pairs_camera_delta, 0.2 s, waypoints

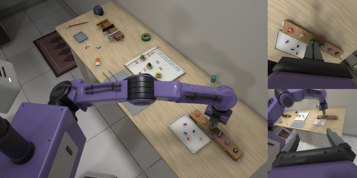R 27 303 598, 35 -42 84, 90 40 -18, 94. L 356 155 1023, 8 60 80, 80 43 -41, 7. Camera 1014, -8 -60 -80

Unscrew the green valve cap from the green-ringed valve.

R: position x=+0 y=+0 z=+0 | L: position x=+0 y=-1 z=-1 rotation rx=-2.9 ry=-21.2 rz=-28.3 grip=-7
